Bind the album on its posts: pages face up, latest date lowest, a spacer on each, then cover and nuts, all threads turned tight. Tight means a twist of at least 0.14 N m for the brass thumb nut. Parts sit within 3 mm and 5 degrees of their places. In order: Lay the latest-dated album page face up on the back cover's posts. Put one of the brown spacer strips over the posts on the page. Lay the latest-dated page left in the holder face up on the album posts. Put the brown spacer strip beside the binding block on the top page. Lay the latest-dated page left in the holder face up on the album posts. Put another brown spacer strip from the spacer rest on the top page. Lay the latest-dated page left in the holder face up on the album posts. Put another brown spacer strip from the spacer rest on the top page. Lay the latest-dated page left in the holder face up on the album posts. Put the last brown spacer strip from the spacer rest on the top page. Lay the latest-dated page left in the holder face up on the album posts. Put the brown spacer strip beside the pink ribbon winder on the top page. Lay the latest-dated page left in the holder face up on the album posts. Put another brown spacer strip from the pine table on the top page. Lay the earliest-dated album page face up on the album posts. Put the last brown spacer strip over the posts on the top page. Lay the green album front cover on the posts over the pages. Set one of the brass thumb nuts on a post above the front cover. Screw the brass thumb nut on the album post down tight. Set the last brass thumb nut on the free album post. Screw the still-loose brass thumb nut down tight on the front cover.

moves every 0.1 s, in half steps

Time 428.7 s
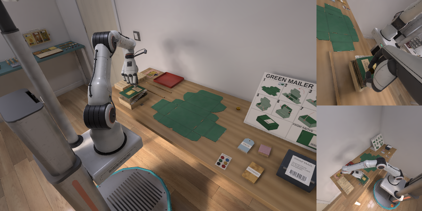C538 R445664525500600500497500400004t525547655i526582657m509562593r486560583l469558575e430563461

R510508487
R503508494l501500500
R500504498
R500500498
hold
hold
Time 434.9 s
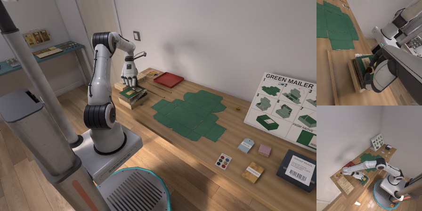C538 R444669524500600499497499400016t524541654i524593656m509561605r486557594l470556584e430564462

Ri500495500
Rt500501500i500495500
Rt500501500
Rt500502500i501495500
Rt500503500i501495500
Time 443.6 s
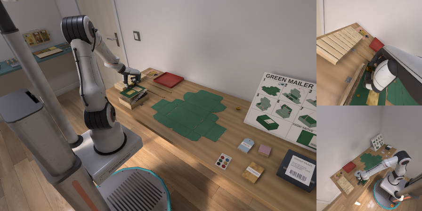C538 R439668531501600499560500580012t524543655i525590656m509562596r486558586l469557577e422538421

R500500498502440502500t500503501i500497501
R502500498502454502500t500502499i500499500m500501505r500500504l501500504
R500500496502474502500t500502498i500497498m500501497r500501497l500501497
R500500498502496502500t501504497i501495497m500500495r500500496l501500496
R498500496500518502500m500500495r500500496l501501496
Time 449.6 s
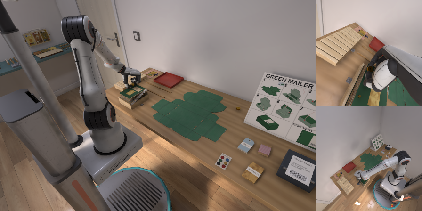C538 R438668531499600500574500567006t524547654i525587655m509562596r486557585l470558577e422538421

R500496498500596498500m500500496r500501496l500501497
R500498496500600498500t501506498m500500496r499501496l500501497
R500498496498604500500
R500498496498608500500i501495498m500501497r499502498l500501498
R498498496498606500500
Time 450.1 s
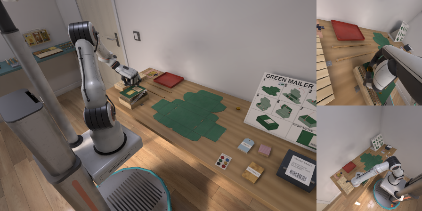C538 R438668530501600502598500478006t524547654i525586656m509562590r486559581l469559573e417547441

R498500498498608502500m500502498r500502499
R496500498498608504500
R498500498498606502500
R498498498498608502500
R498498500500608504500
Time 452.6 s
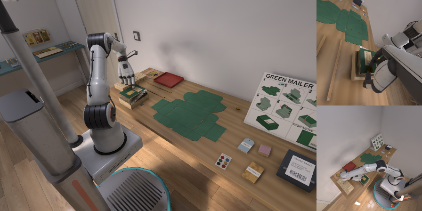C538 R437669530499600501540501408014t524542654i525590656m509564589r486560580l469559573e423565463

R503498496500394496500m500499506r500499505l501498504
R503498496500396498500i499501500m500499508r500499505l500499505
R505496495500394498500m500499507l500500504
R506498497502396498500i499501501r500499503l500499502
R504498500502396498500l501499502
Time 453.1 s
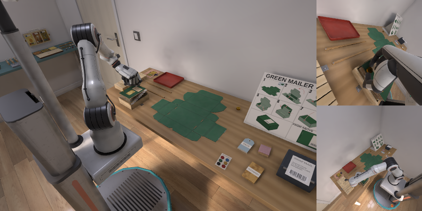C538 R438668530499600500598501482014t524541654i525591656m509562599r486558586l469557578e417550445

R502498498502396498500r500500503
R502500498502398498500t500501500r500500502l501499501
R502500498502402498500
R500500500502402500500
R500500500502406502500i500499500m499500507r499499505l500499505
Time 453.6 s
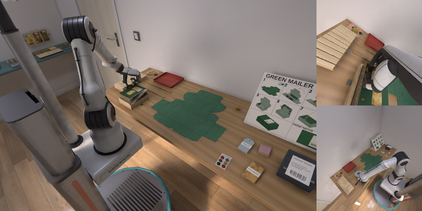C538 R439668531500600499572500569013t524542654i525591656m509562599r486558589l470556580e421539424

R500500498502420502500i501494500
R500500498502438500500i500497500
R500500498502454500500t500503499m500501500r500501500l501500500
R502500498502474502500t500507499i500497499m500500496r500501496l501501496
R502498498500496502500t501508498i501495498m500500495r500500496
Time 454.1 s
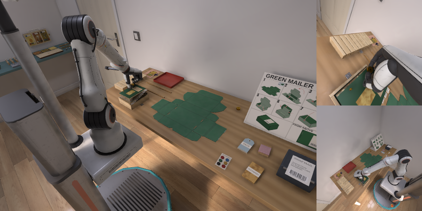C538 R439668531500600500536500593008t524545654i525587656m509562602r486558591l470556582e425538418

R502500496500520502500m500500495r500500496l501501496
R502498496500536500500t501506498i501495498m500500495r500500496l501501496
R502498498502554500500m500500496r500501496
R500498498502574500500m500500496r500501496l500501497
R500498496500588500500i501495498m500500496r500501496l500501497
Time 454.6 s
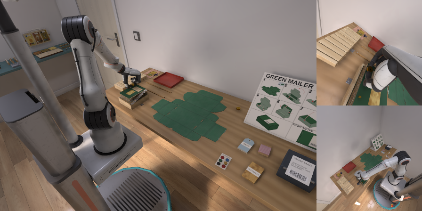C538 R438668531499600501576500565006t525546654i525586656m509562595r486558585l470558577e422538421

R500498496498596500500m500500496r500501496l500501497
R500498496498598500500t500506498m500500496r500501496l500501497
R498498496498600500500
R498498496498600500500i500495498m500502498r499502498l500501498
R498498496496600500500
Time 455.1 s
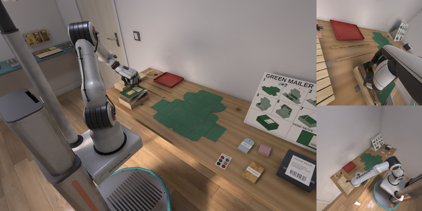C538 R438668530501600502597500477007t524546654i525586656m509563590r486560580l469559573e417547441

R498498498496600502500
R496500498498602502500
R496500498498604502500
R496500500498602504500
R498500500500602504500
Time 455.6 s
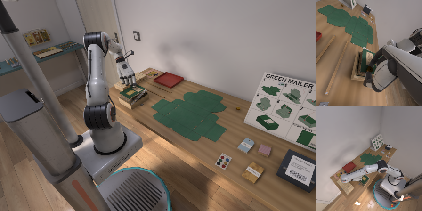C538 R437668530502600500537500407007t524546654i525586656m509564590r485560580l469559572e420563461

R498498500500602504500
R498498500500598504500
R500498500500582504500
R500496500502562504500
R500496498502534504500
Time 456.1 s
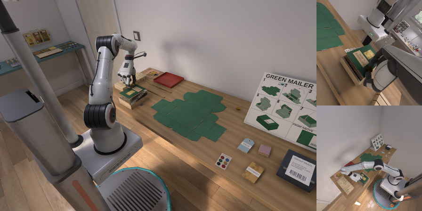C538 R437669531502600499464500407008t523546655i525586656m509564590r485560580l469559572e431570467

R500496498502512504500t502507497m500500499r500501499
hold
hold
hold
R500496498502498502500t501505498i500497499
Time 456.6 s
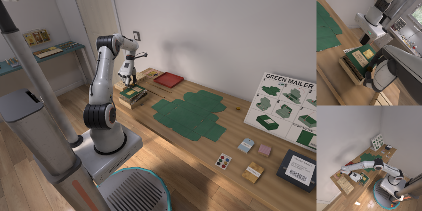C538 R437669531500600500462500407007t524546654i525586656m509564589r486561579l469559572e432569466

R500496496502496502500t500501500i500499500
R500496496500490500500t500499500i500501500
R500496496500480500500t500499500
R500498496500464500500t500498499i500502499
R500498496500446498500t500498499i500503499
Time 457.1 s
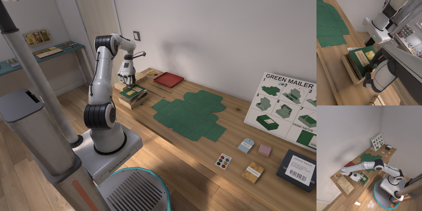C538 R437668531499600500483500401011t524543655i525588656m509564589r486561579l469559572e430569466

R502498496500424498500t500498500
R501498494500408498500t500499500
R503498494500400498500i500501501m500499505r500498503l501498503
R503498496500400498500m500499508r500499505l500498505
R503496496500400498500m500499508r500496507l501497508
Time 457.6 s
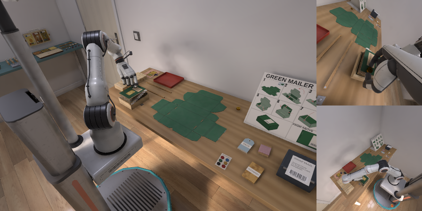C538 R437669530499600500565501424014t524542654i525590656m509563595r486559583l469557576e420561459

R504496498502402498500i499501501m500500508r500496505
R504498498502402498500t500501500m500499506r500498504l501499505
R504498498502400498500m500500503r500500503
R504498498502400498500m500500501
R504498500502400498500r500501502
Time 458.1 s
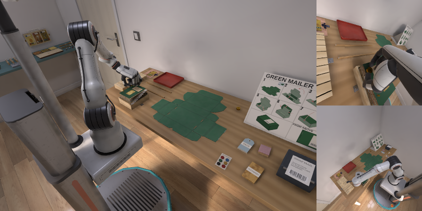C538 R438668530500600500600500507014t524542655i524591656m509562601r486557589l469556582e417546440

R502500500502400498500m500500501
R502500500502400500500
R500500500502402500500
R500500498502408502500i500498501m500500504r500500503l501499502
R500500498502426502500i501493501
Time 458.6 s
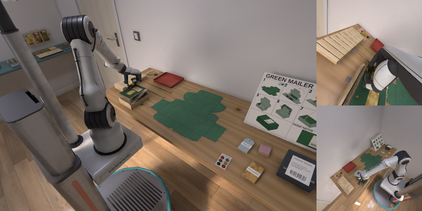C538 R439668531501600499557500582013t524542655i525590656m509561604r486557592l470555583e423538421

R500500498502444502500i500499500
R500500498502460502500t500504499i500498499m500500499r500500499l500501499
R502500498502480502500t501508498i501497498m500499495r500500496l501501497
R502500498500500502500t501508498i501494498r500500496l501501496
R500498498500522502500m500500495r500500496l501501496
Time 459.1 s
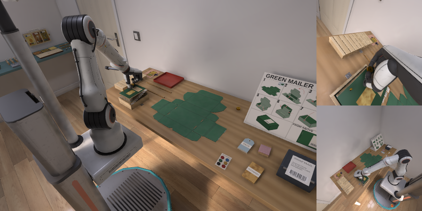C538 R439668531500600500539500592006t524546654i526586655m509561601r486557589l470556581e425538418

R502498498500540500500t500506498m500500495r500500496l501501496
R502498498500560500500t501506498r500501496
R502498498500578500500i501495498m500500496r500501496l500501497
R502498496500590498500m500500496r500501496l500501497
R500498496500596498500
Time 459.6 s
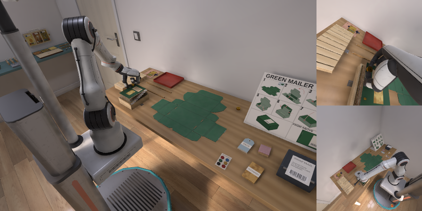C538 R438668530500600501588500548006t525546654i526586656m509561594r486558583l470558575e421540425

R500498496500598500500m500501496r499501497l500501497
R500498496498602500500
R498498496498604500500m500501497r499502498l500501498
R498498496498602500500m500502498r500502498
R498498498498602502500
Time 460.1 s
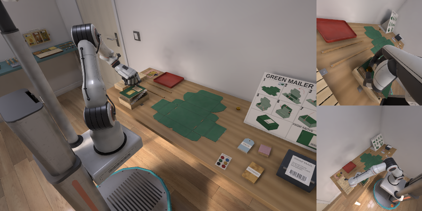C538 R438668530501600502590500456007t524546654i526586655m509563589r486560580l469559573e416551446

R496500498498602502500
R496500498498604502500
R496498498498604504500
R498498500500602504500
R498498502500602502500
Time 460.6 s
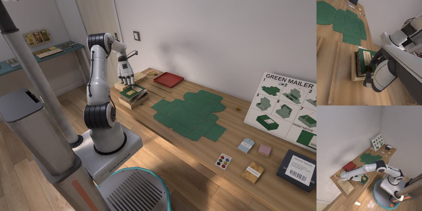C538 R437669530501600501515500401008t524546654i526586656m509564589r486560580l469559572e423565463

R498496502500598504500
R500496500500580504500
R500496498500558504500
R498496498502530504500
hold
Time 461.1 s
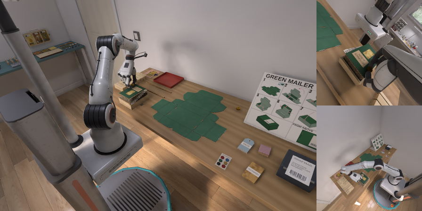C538 R436669531500600500462500407008t524546654i526586656m509564589r486560580l469559572e432569466

hold
hold
Rt501504498i500498499
R500496498500498500500t500501500i500499500
R500496496500490500500t500499500i500501500
R500498496500480500500t500498500i500501500
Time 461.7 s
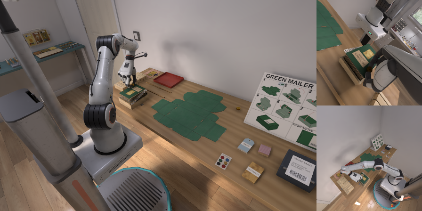C538 R436669531500600500465500406009t524545655i525586656m509564589r486560580l469559572e431569466

R502498496500462500500t500498499i500502499
R502498496500446498500t500498500i500503500
R501498494500426498500i500502500
R501498494500408498500t500499500
R503496496500402498500
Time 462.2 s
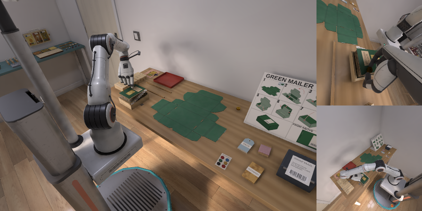C538 R437669530499600500523500403013t524542655i526589656m509564589r486560580l469559572e424566464

R503496496500400498500
R503498496502400498500i500501500m500499505r500499502l501498503
R504498498502400496500i499501500m500499508r500499505l501496504
R504498498502402496500i499501501m500499508r500499505
R504498498500400498500t500501500i499501501m500499505r500500504l500499502
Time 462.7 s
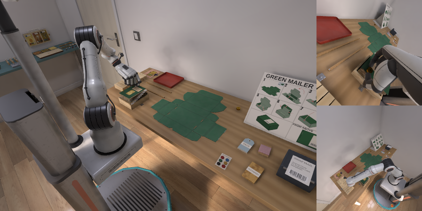C538 R438669530500600500592500461014t524542655i525590655m509562597r486559584l470556576e417552448

R504498498500400498500r500499503l500500502
R504498500502400500500
R502498500502400500500r500499502l501501502
R502500500502402500500i500501501
R502500500502404500500
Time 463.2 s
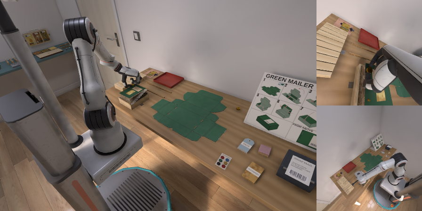C538 R439668531500600499586500551013t525542655i525590656m509562599r486558588l470556579e420540427

R500500498502406502500i500499501m500500507r500499506l500499506
R500500498502424502500i501493501
R500500498502444502500i500500501
R500500500502460502500t500505499i500498499m500501500r500501500l501500500
R502500498502480502500t500508498i500497498m500500495r500500496l501501496
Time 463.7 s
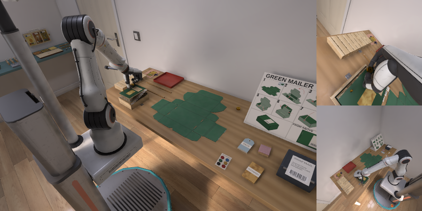C538 R439668531501600499538500593010t524543655i525587656m509562605r486557593l470555585e424538418

R502500498502500502500t501508498i501495498
R502498498500524502500m500500495r500500496l501501496
R502498498500540502500t501506498i501495499m500500495r500500496l501501496
R502498498502558500500r499500496
R502498498500578498500m500500496r499501496l500501497
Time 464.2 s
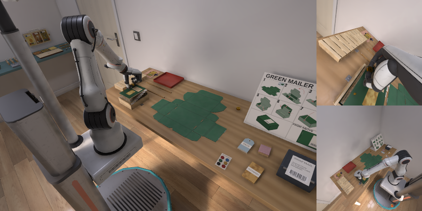C538 R439668531499600500560500580007t525546654i526586656m509562597r486557587l470557578e423538420

R502498498500592500500m500500496r500501496l500501497
R500498496500596500500
R499498494498598500500t500507497m500500496r500501496l500501497
R500498496498602500500
R498498496498602500500m500501497r499502498l500501498
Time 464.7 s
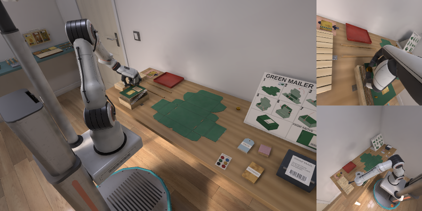C538 R438668530500600502600500502007t524546655i526585656m509562591r486558581l469559574e417545437

R498500496496602500500
R498500496496602502500
R496500498498604502500i500496498m500501499r500502499
R496500498498604502500
R496500498498602504500
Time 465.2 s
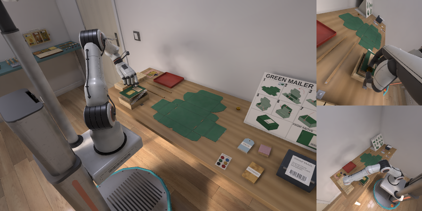C538 R437668530501600501559500419008t524546655i525586656m509564589r486561580l469559573e419560459

R496498500500602504500
R498498500500602504500
R498498500500596504500
R498496500500582504500
R498496500502560504500
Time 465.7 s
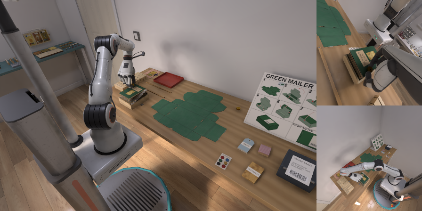C538 R437669531501600499474500403008t524546655i525586656m509564589r486561580l469559573e430570467

R498496498502528504500
R498494498502508502500
hold
hold
R500498496
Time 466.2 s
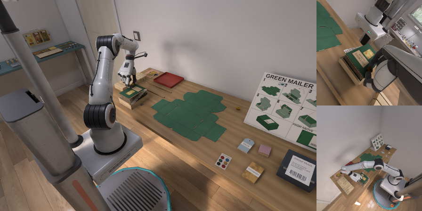C538 R437669531500600500463500407008t524546655i525586656m509564589r486561580l469559573e432569466

Rt501504499i500497499
Rt500501500i500499500
R500496496500496500500t500499500i500501500
R500496496500488500500t500499499i500502500
R500498496500476500500t500498499i500503500
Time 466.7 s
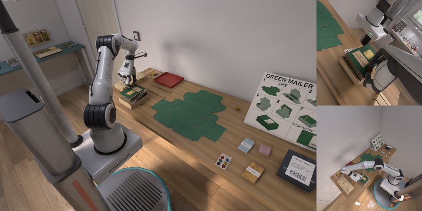C538 R436668531500600500466500406010t524544655i525587656m509564589r486561580l469559573e431569466

R500498496500458500500i500503500
R499498494500438500500t500498500
R501498494500418498500
R503498494500406498500
R503498496500402498500
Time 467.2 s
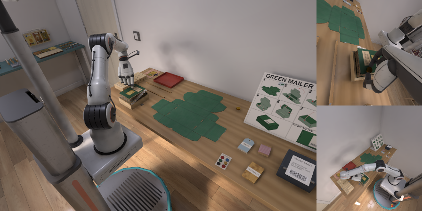C538 R437669530499600500528501404014t524542655i525589656m509564589r486561580l469559573e423565463

R505498495502400496500
R506498497502400496500i499500500
R504498498500400498500i499501500
R504498498500400498500
R504498498502400498500t500501500
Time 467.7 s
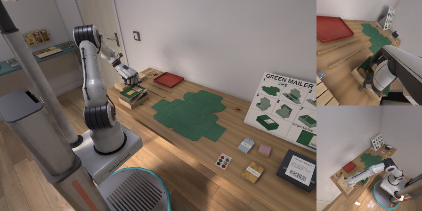C538 R438669530499600499594501467014t524541655i525590655m509564589r486561580l469559573e417551447

R504498498502402498500
R504498500502402498500r501500500l499500500
R504498500502402500500
R502498500502402500500
R500500500502404500500i500500501r499500500l501500500
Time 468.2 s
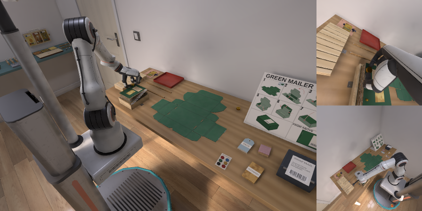C538 R439668531500600499583500556014t524542655i525590656m509564589r487561580l468559573e421540426

R500500500502410502500t500504500i500498501m500498517r499496514l502496512
R500498498502430502500t500510500i501492501
R500500498502448502500t500501499i500500501
R500500500502466502500t501502498i500499499m499501501r500500501l501501501
Rt501503497i501497497m500499495r500500496l501501496
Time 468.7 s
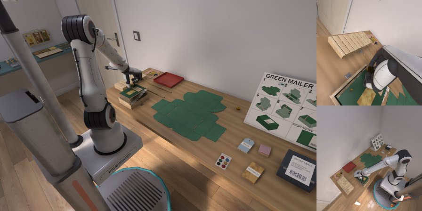C538 R439668531501600499537500593009t524545654i525588656m509562605r486557593l470555584e425538418

R502500498502508502500t501505498m500500495
R502498498502530502500t500506499i500495499m500500495r500500496l501501496
R502496498500546500500m500500495r500500496l501501497
R502498498500566500500i501495499r500501496l501501497
R502498496500586500500t501506498i501494498m500500496r500501496l500501497
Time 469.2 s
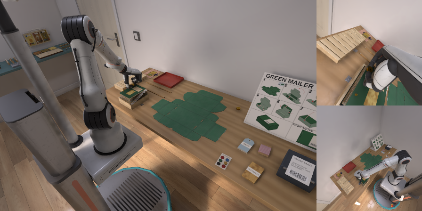C538 R439668531499600500564500576006t524546654i525586656m509561596r486557586l471557578e423538421

R502498496500596500500t501507498m500500496r500501496l500500497
R500498496500600500500m500500496r499501496l500501497
R499498494498600500500m500501496r499501496l500501497
R499498494496600500500
R498498496496600500500m500502498r500502498l500501498
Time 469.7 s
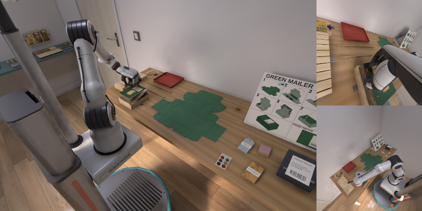C538 R438668530500600502600500495007t524546655i525585656m509562590r486558581l469559573e417546439

R498500496498600500500
R496502497498598502500
R496500497498600504500r499502499
R496500498498602504500
R498500498498600504500
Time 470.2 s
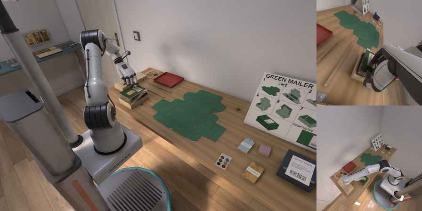C538 R437668530501600501554500416007t524546655i525586656m509563589r486561579l469559572e419561459

R498500500498598504500
R498498500500598504500
R498498500500584504500
R498496498500566504500
R498496498502540504500
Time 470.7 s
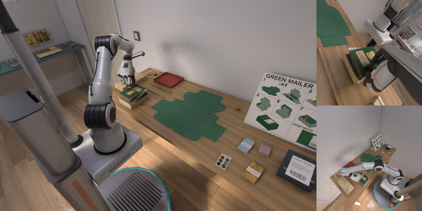C538 R437669531501600499476500403007t524546655i525586656m509563589r485561579l469559572e430570467

hold
hold
R500496496500500502500
hold
R498498498
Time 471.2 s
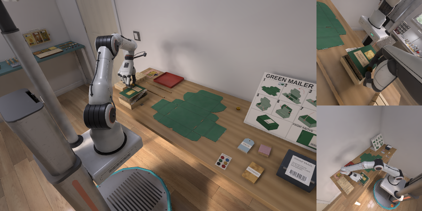C538 R437668531501600500470500405007t524546655i525586656m509563589r485561579l469559572e431569466

hold
hold
Rt501506497i501496498
R500496496502496502500t500502499i500498499
R500496496502490502500t500499500i500501500
R500496496500480500500t500499500
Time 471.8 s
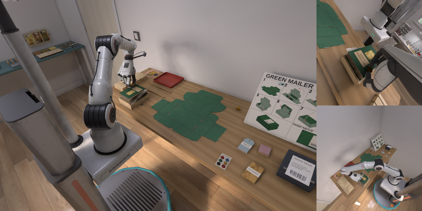C538 R437668531500600500475500403010t524544655i525586656m509563589r485561579l469559572e430569466

R500498496500460500500t500499500i500502500
R500498496500440500500t500498500i500503500
R501498494500416498500t500497500
R503498496502398498500
R503498496500392498500
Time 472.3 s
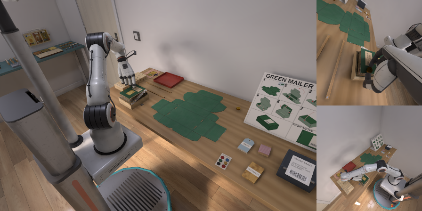C538 R437669530499600501546501411014t524541655i525589656m509563589r485561579l469559572e422564462

R505498495500390498500i499501500r501500500l499500500
R505498495500390498500
R504498498500388498500t500501500
R504498500502390498500
R504498500502390498500r499500500l501500500
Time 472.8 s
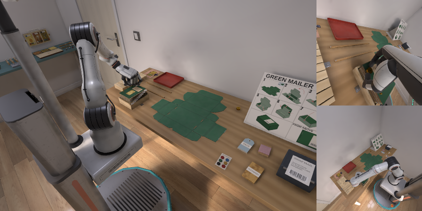C538 R438668531499600500600501494015t526540656i525590656m509563589r486561579l468559572e417548443

R504500498502394498500
R503500496502400500500t497502499
R503500494502402500500t495503499
R505502491502402500500t493502499
R505504489500414500500t493506499i500495501m500498516r500496515l502496513
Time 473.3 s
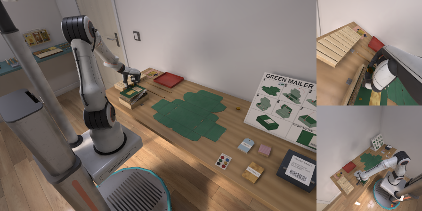C538 R439668531500600499564500577013t525542655i525590656m509563590r486561580l468559572e422539423

R503500494502434502500t497500500i501491501
R500500498502450502500t500502499i500499500m500500512r500498511l501498509
R500500500502466502500t501504498i500500498m500501499r500501499l500501499
Rt501506497i500499497m500500495r500500496l501501496
R502498498502510502500r500500496
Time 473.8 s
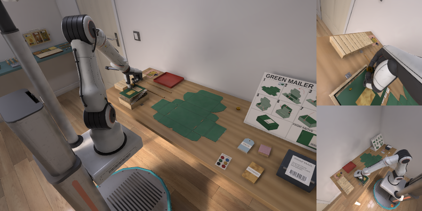C538 R439669531500600500537500593008t524545653i525587655m509562600r486557590l470556581e425538418

R502498498500530500500t501505499i501496499m500500495r500500496l501501496
R502498498500546500500t501504500m500500496r500500496
R502498498500566500500t501504499m500500496r500501496l501501497
R502498496500584500500t500505498i500496499m500500496r500501496l500501497
R502498496500596498500m500500496r500501496l500501497
